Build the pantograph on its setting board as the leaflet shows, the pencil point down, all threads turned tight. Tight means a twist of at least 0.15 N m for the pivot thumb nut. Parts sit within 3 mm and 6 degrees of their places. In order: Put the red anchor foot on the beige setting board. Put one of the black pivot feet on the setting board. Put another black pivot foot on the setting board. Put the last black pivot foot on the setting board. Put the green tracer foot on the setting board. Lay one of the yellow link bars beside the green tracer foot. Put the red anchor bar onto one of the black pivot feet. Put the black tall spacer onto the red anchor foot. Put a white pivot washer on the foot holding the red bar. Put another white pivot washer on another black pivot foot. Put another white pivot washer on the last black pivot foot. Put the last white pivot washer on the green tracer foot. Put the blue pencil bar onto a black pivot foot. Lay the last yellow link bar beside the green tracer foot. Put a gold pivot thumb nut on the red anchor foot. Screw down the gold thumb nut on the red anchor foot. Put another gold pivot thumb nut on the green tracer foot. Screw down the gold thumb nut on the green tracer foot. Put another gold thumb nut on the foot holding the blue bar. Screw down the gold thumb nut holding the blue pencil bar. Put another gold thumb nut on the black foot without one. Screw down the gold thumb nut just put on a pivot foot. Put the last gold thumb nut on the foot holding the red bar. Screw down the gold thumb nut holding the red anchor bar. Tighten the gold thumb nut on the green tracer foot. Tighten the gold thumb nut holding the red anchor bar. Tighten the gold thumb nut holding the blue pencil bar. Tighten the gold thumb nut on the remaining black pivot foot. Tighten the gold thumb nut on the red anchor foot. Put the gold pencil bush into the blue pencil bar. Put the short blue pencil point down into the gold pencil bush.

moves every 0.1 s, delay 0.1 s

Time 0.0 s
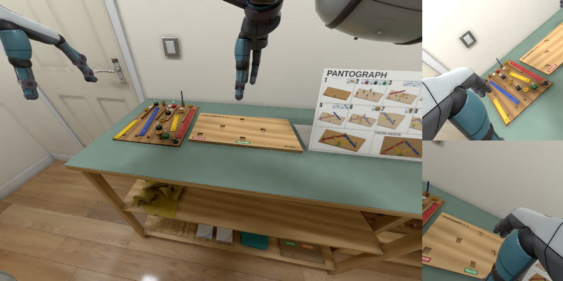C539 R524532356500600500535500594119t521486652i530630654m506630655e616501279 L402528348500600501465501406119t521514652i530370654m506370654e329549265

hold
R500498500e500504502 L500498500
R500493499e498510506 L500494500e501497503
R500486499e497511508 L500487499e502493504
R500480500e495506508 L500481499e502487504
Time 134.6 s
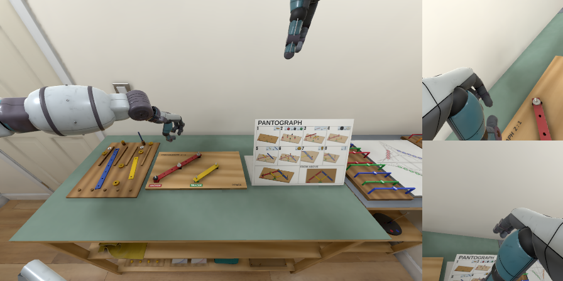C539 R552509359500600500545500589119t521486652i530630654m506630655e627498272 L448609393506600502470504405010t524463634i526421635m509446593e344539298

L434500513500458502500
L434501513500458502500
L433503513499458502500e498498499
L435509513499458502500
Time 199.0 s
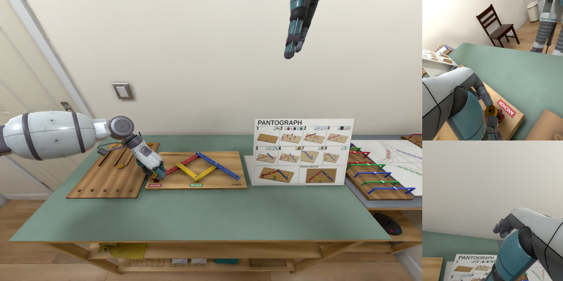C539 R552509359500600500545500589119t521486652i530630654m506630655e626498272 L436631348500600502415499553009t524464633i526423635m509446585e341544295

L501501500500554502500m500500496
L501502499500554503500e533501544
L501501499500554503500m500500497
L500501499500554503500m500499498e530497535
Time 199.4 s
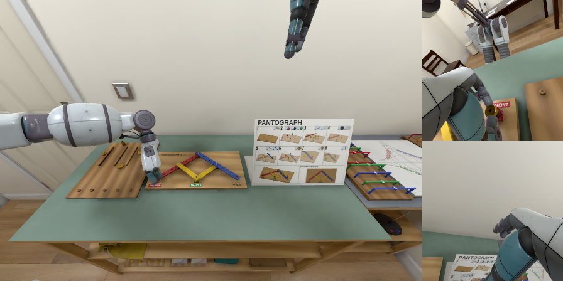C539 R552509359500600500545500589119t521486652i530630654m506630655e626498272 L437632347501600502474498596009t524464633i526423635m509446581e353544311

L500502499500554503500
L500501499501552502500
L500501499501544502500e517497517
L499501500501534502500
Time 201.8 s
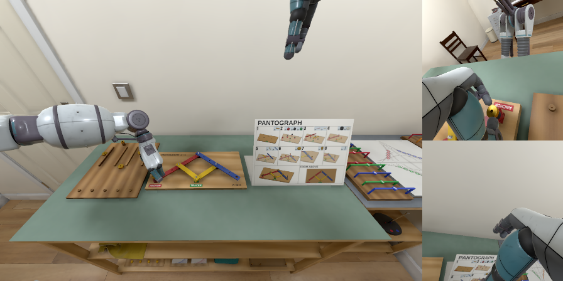C539 R552510359500600500545500589119t521486652i530630654m506630655e626498272 L437630348498600499420499560015t524467633i526417635m509446589e343544296

L498500500501446499500m500499503
L497501500501449498500m500499502
L498502499501453498500e481498454
L498502499501459499500
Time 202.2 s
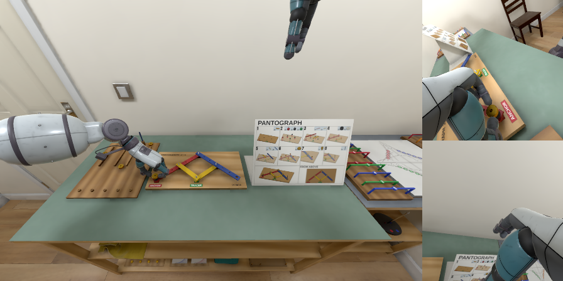C539 R552509359500600500545500589119t521486652i530630654m506630655e626498272 L435631349499600499400499495016t524467633i526417635m509445593e333542278

L500502499501467499500
L500499501502481499500
hold
L500500500501499500500
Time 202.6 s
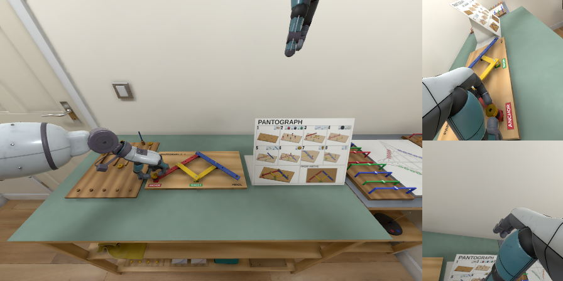C539 R552508359500600500545500589119t521486652i530630654m506630655e626497272 L435630348500600500406500465016t524467633i526417635m509445593e331541271

hold
hold
hold
L501499499t500497500i500503500
L501499499500501500500t500495500i500505500
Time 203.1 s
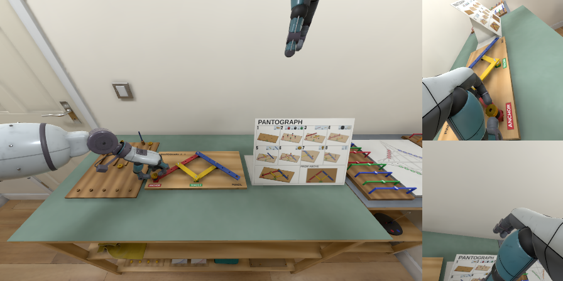C539 R552508359500600500545500589119t521486652i530630654m506630655e626497272 L435630348500600500406500465015t524467633i526417635m509445593e331541270

hold
L500501500500502500500i501505500
L500501500500502500500t500503500i500500501
L500501500500504500500t500501499i500502499m500500499
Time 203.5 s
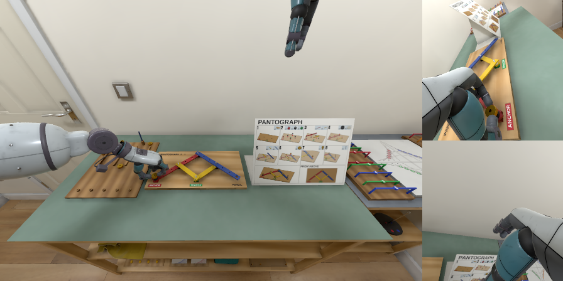C539 R552508359500600500545500589119t521486652i530630654m506630655e626497272 L435630348500600500406500467010t524464633i526422635m509445593e331541271

L500501500500513500500t501498499i501504498m500501496
L501501501500525500500t501495498i501506497
L502502501500537501500m500500496
L503503501500545501500t500494498i501506498m500500496
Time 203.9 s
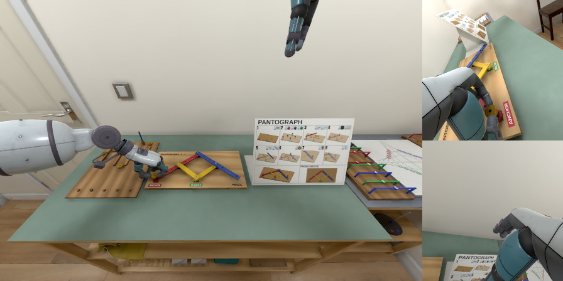C539 R552508359500600500545500589119t521486652i530630654m506630655e626497272 L436630348500600501400500496008t525463632i526423634m509446589e333542277

L503503500500551501500m500500496e521504548
L503502499500555501500m500500496
L502501499500556502500t500495499m500500496e530499553
L502502498500556502500m500500496
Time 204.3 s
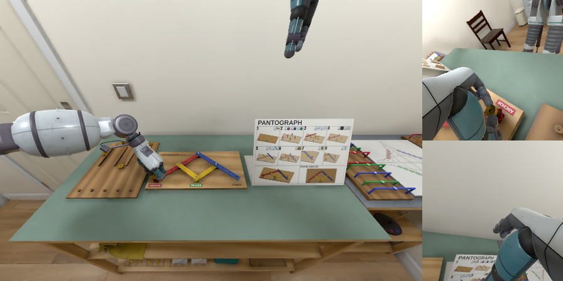C539 R552509359500600500545500589119t521486652i530630654m506630655e626498272 L437632348500600502423498563008t524463632i527423634m509446584e342544296

L501501499500556503500
L501502498499557503500m500499497e533501544
L501502498499557503500
L501501498500556503500e530498534
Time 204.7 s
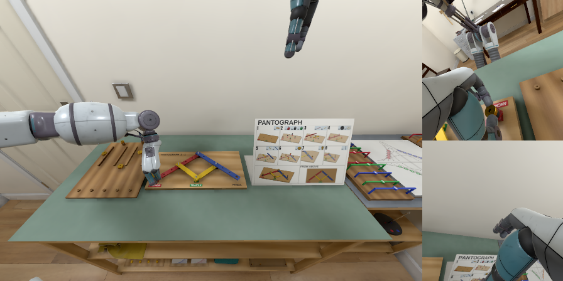C539 R552509359500600500545500589119t521486652i530630654m506630655e626498272 L437631347500600503489497599009t524463632i527423634m509445580e354544312

L500501498500556502500
L499501499500555502500e523497523
L499502498500547503500
L500501499500536503500
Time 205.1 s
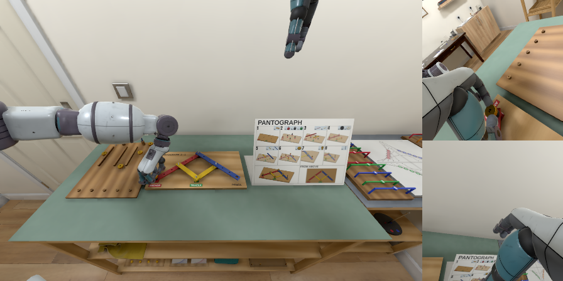C539 R552509359500600500545500589119t521486652i530630654m506630655e626498272 L437631346501600503558497582009t524463632i527423634m509445580e362543320

L500501499500520502500
L500502500500508501500
hold
hold
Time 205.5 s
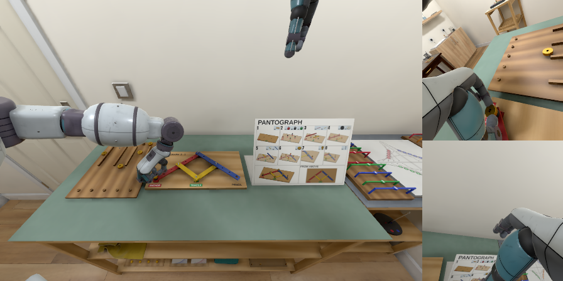C539 R552509359500600500545500589119t521486652i530630654m506630655e626498272 L437631346500600502571498570009t524463632i527423634m509445580e364543322

L500501500
Lt500497499i500503499
Lt500499500i500501500
L500501500501499500500t500501500i500499500
L500501500501498500500
L500501500500491500500t500502500i500499500
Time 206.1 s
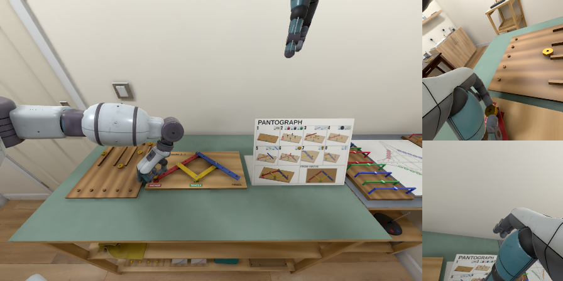C539 R552509359500600500545500589119t521486652i530630654m506630655e626498272 L437631346500600503571498571010t524464632i526422635m509445580e363543321

L501500501500480500500t500502500i500499500e498498498
L501498502500466500500t500504500i500497500
L501496503500454500500i500497500
L500496502499447499500t500501500
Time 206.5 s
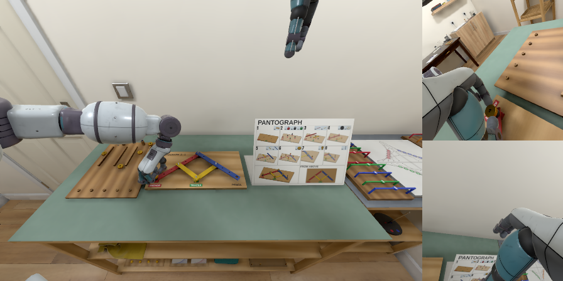C539 R552509359500600500545500589119t521486652i530630654m506630655e626498272 L437631346499600503536498593015t524468632i526419635m509445580e361544319

L499497502499444498500t500499500e474500473
L499498502499443498500i499499500m500501503
L499499503500443498500m500500507
L498499502500443498500t500500501m500500507
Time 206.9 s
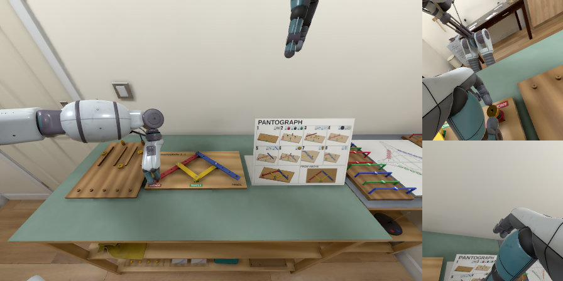C539 R552509359500600500545500589119t521486652i530630654m506630655e626498272 L437630347498600501460499592015t524467632i526418635m509446583e351544308

L498499502500443498500i500499500m500500508
L497499501500444498500m500500507
L497500501501444498500
L497501500501446498500
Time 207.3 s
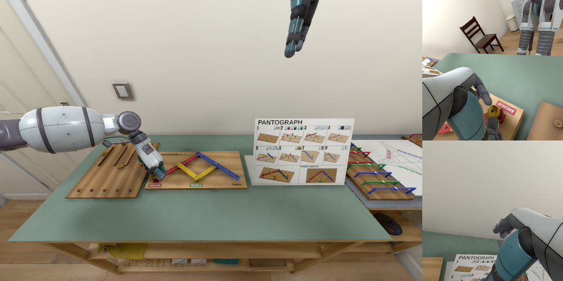C539 R552509359500600500545500589119t521486652i530630654m506630655e626498272 L436630348499600500408499538016t524467633i526417635m509445592e338544289

L498501499501449499500
L498502499501455499500
Re500499500 L498502499502462499500e487498465
L499501500502473498500
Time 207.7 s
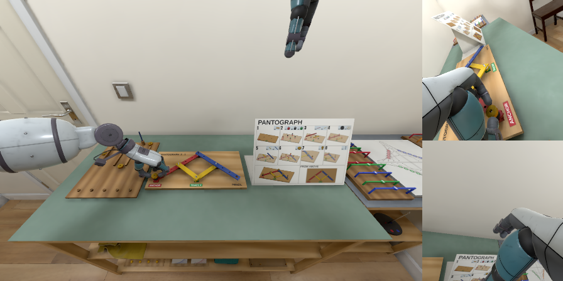C539 R552509359500600500545500589119t521486652i530630654m506630655e626498272 L435631348499600499403499476016t524467633i526417635m509445592e331542273

L501499500502486498500
hold
hold
hold
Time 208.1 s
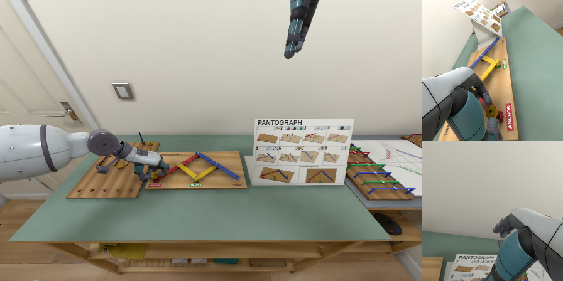C539 R552509359500600500545500589119t521486652i530630654m506630655e626498272 L436631348501600501407501464016t524467633i526417635m509445592e330542270

L499500500500501500500t500498500i500501500
L499501500t500495500i500504501
L499501500500501501500
L500501500500502501500i501505500
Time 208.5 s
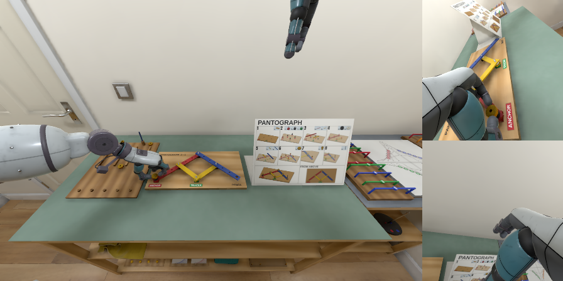C539 R552509359500600500545500589119t521486652i530630654m506630655e626498272 L435631348501600501406501465011t524464633i526420636m509445592e330542270

L500500500t500503500i500501500
L500500500500504500500t500500499i500503499m500500499
L501501500500513500500t501497498i501505498m500501496
L501502500500525500500i501505497
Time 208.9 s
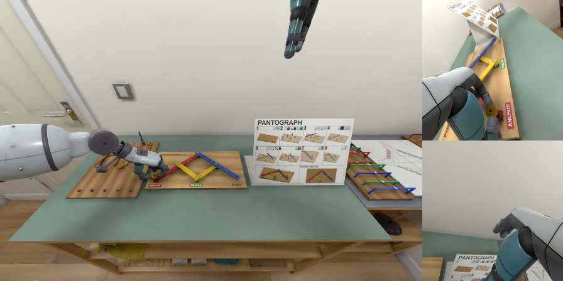C539 R552509359500600500545500589119t521486652i530630654m506630655e626498272 L435631348500600501404500473010t524464633i526422635m509445591e331542272

L502502501500537501500t500498499i500502498m500500496
L502503501500545501500i500502499m500500496
L503503500500550501500t499498499i500503499m500500496
L503502499499554502500t500497499m500500496
